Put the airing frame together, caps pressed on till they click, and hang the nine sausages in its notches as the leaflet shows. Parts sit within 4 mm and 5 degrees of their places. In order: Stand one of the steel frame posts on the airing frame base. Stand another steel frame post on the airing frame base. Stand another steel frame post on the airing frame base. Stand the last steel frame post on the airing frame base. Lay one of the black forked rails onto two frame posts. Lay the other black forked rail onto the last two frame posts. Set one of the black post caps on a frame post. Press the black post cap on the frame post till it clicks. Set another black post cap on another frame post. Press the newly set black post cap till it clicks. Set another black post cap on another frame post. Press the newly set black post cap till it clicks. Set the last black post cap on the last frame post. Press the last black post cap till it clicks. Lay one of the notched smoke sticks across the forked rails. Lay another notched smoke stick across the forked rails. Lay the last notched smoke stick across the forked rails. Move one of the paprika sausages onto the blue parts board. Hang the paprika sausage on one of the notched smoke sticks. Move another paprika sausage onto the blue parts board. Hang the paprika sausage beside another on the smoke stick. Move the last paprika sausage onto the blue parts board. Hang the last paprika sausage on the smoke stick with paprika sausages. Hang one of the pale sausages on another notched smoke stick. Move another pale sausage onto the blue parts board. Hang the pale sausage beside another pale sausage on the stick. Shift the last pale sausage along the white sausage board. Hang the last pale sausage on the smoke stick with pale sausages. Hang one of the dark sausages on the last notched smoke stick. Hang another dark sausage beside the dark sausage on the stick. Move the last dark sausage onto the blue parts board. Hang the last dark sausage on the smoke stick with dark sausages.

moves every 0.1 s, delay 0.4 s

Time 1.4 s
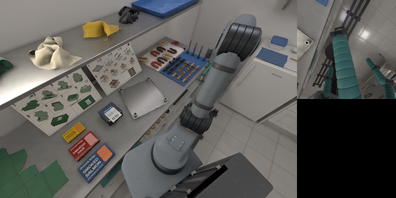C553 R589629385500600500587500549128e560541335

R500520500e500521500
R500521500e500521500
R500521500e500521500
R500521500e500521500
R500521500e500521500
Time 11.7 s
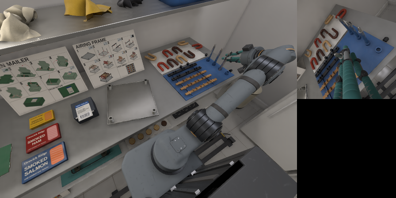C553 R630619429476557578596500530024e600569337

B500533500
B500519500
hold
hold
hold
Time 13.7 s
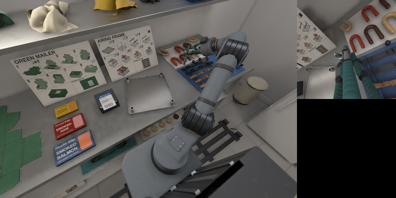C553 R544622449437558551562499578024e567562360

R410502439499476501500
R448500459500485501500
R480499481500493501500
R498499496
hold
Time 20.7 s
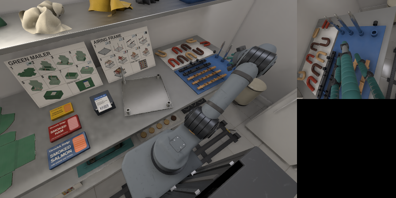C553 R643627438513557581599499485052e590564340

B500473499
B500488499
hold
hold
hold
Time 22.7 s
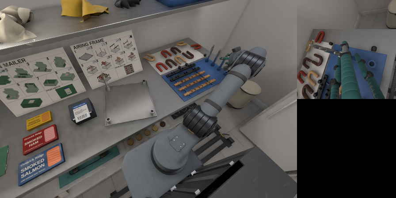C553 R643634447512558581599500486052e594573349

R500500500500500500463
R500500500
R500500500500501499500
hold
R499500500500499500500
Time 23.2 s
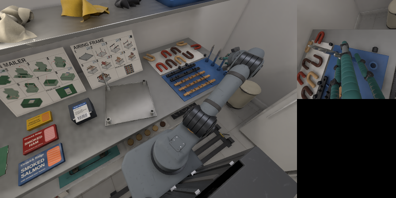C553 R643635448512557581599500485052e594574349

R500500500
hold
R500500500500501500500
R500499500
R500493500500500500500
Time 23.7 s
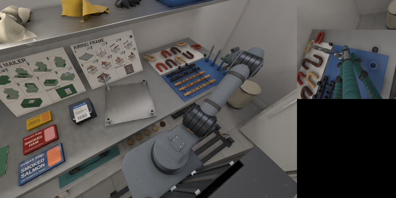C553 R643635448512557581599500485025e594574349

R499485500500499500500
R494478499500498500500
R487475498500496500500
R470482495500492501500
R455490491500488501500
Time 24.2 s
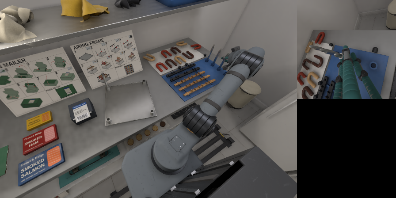C553 R643632448512557581599500485024e593572349

R447495489500486500500
R443497487500485500500
R443498486500485501500
R444497486499485501500
R443497486499484501500
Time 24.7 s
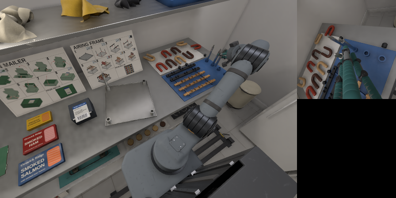C553 R625623445499557582600499501024e587561344

R443498486499484501500
R443498486500484501500
R443499486500484501500
R444500486499485500500
R443500486499485500500e487493495
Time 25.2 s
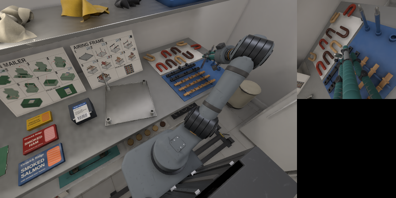C553 R594622437477557579596499528024e578552339

R443500486500485501500
R445500485500485501500
R444502485500484501500
R443503486499484500500
R444502485499485500500
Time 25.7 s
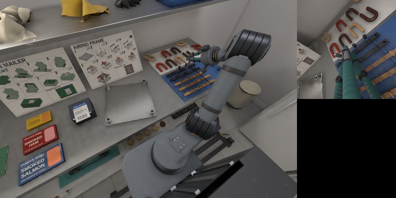C553 R563621429457557570585499553024e570547336

R445502485500485500500
R444502485500485501500
R445502486500486501500
R445502485500486500500
R446502485500485500500
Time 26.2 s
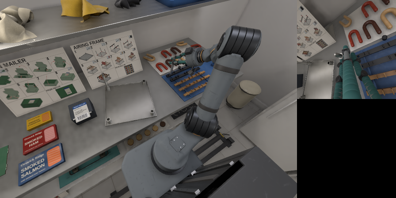C553 R532622421439558554566499575024e560544337

R446502485499485500500
R448502486499486500500
R458501488500489500500
R471500492501493501500
R486500496500496501500
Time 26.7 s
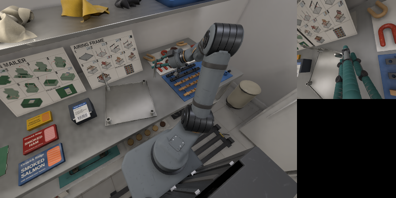C553 R504624414427558538546500589024e552544341

hold
hold
R501499500
hold
R501503500
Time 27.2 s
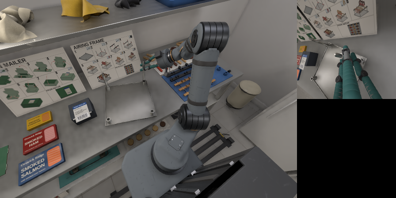C553 R487624409422557526531500595024e544544345

R501506501
R500510501
R500513500
R500516500
R501519499
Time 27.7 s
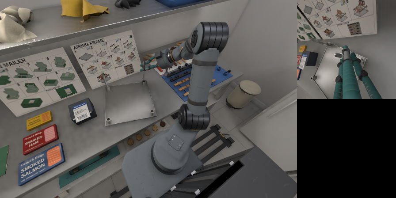C553 R488625410422557526532500595024e544545345

R501516500
R501512500
hold
hold
hold
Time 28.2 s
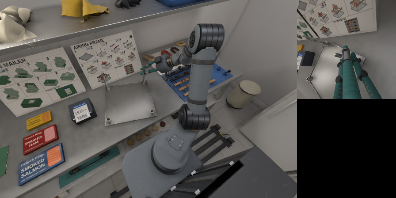C553 R488634410422557526532500595024e544548351

R501503500500500499528
hold
hold
hold
hold
hold
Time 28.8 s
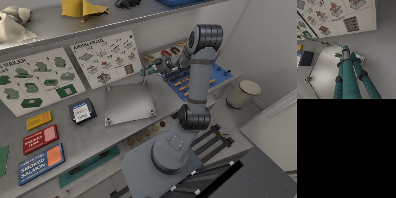C553 R488636410422557526532500595027e544549352

hold
hold
R503497499
R508493497
R518489496500501500500
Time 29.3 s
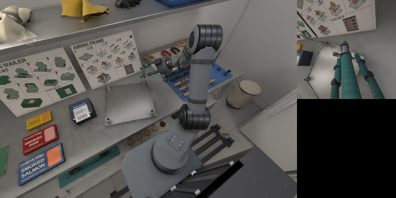C553 R488636410422557526532500595052e544549352

R528485495500503500500
R536485498500507500500
R542491504500511500500
R546496510500515500500
R548498514500518500500
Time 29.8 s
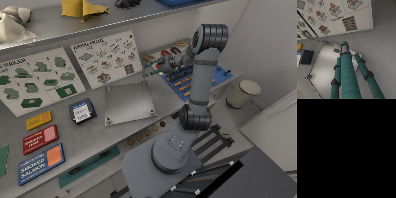C553 R494632408423557527533500594052e547547349

R548499514500519500500
R549500513500519500500
R550500514500519500500
R550500514500519500500
R550500514500519500500e511499489
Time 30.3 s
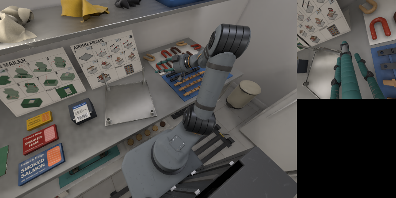C553 R518628412433557547557500582052e556544339

R550499513500520499500
R550499513500520499500
R549500513500519500500
R549500514500519500500
R550499513500520499500
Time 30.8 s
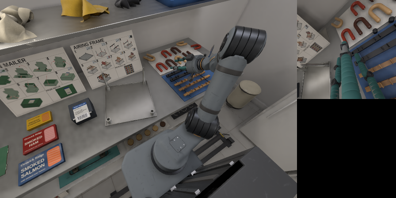C553 R549628421456557570585500553052e564543332

R550499513500520499500
R549499513500520499500
R549499513500519499500
R547499513500519499500
R540499510500516499500
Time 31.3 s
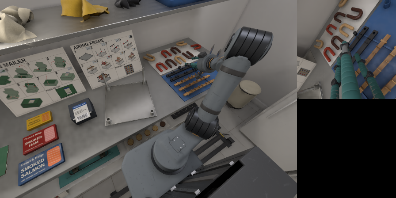C553 R577628428484557580598501519052e567544333

R528499507500512499500
R517498505500508499500
R505499503
hold
hold
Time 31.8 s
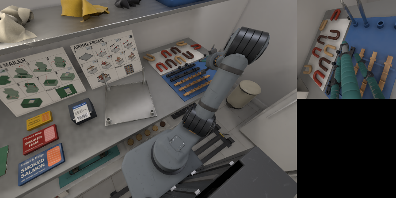C553 R600628433509557581599500489052e568546337

hold
hold
hold
hold
hold
B500496500
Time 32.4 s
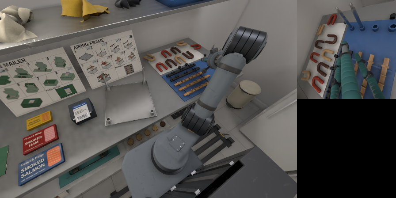C553 R602627433512557581599500486052e568546337

B500485500
B500470500
R503502502 B500456500
B500447500
B500445500
B500449501
B500458501
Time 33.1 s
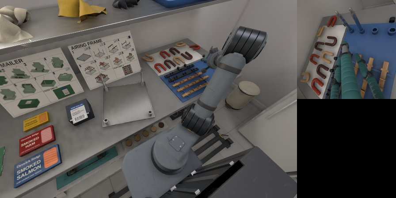C553 R602627434512557581599499486052e568546338

B500472500
B500487500
hold
hold
hold
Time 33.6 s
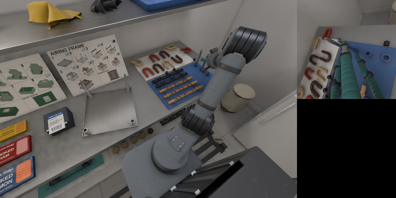C553 R601628433512558581599500486052e568546338

hold
hold
hold
R500503505
R501508511
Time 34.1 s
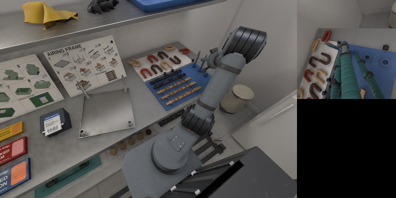C553 R602627434512557581599500486052e568546337

R502513517
R502515520
R502513517
R502509512500500500500
R501504506
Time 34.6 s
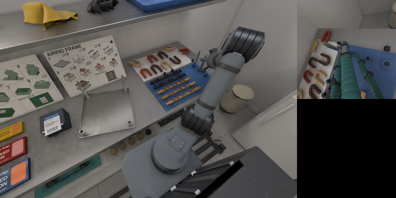C553 R602629436512557581599500486052e568547340

hold
hold
hold
hold
hold
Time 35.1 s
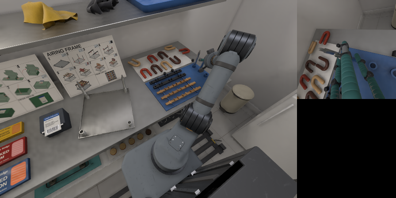C553 R602635444511558581599500486052e570553347

R501500500
R501500499
hold
R500500500
hold
R500500500500500500463
R500500500
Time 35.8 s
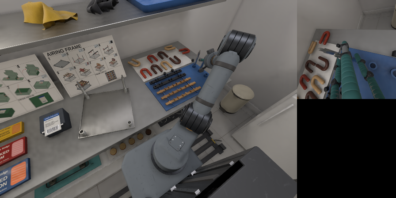C553 R603635444511557581599500486052e570553347

hold
hold
hold
hold
hold
hold
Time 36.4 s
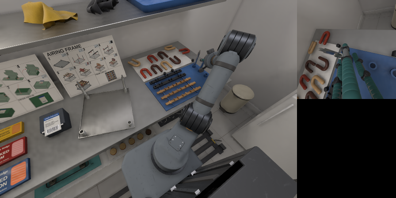C553 R603635444511557581599500486028e570553347

R500499500
R500492500
R500484500
R497478497500498500500
R493476492500495500500
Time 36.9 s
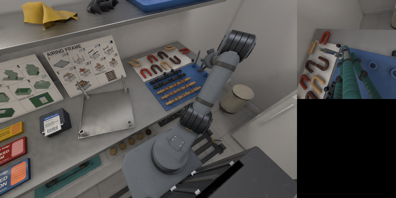C553 R603635444511558581599500486024e570553347

R484483482500489500500
R475493473500484501500
R470498468501481501500
R468500465500480501500
R467500464500479501500
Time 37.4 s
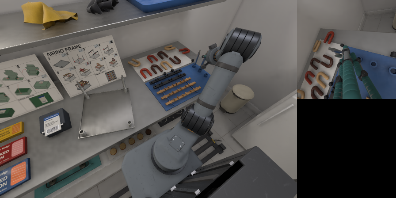C553 R600625441507558581600499492024e568549342

R467500464500479501500
R467500464500479501500
R468500465499480501500
R473500472499484501500
R481500480500488501500
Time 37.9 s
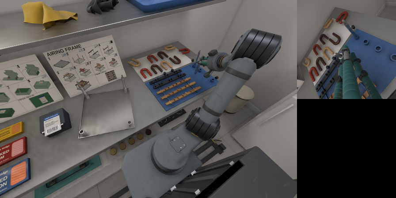C553 R584624423479557579597499526024e571544330

R490500489500493501500
R497500496
hold
hold
B500501500
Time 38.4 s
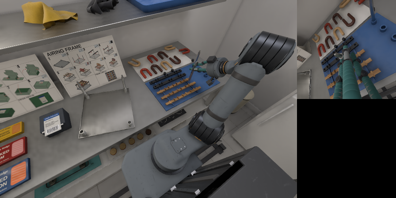C553 R570624408458558570585500552024e573543322

B500504500
B500509500
B500515500
B500521500
B500527500
B500532500
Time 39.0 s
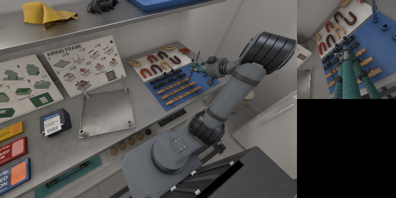C553 R570624407456557569585500553024e572543322

B500538500
B500543500
B500548500
B500552500
B500556500
